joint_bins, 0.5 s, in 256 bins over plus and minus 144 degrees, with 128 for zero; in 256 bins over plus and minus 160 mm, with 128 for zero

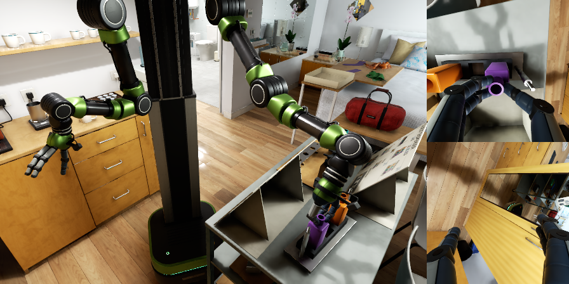R joints 47 -18 132 -12 -112 -21, 302 -482 198, 45 -45 -77, 74 -29 61, 126, tips 0 -75 146, 12 74 147, -12 74 147. L joints 16 44 44 37 -88 89, 704 333 150, -1 5 -100, 28 -96 -5, 13, tips 0 15 144, 12 -15 145, -12 -14 145. Torso joints 813. Base. Camera 1115 -113 744, -82 23 -53, 27 96 0

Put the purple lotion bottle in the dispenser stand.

128 128 128 128 128 128 255 128 128 128 128 128 128 128 128 128 128 128 128 128 128 128 45 128 145 134 128 110 135 128 112 134 128 128 128 128
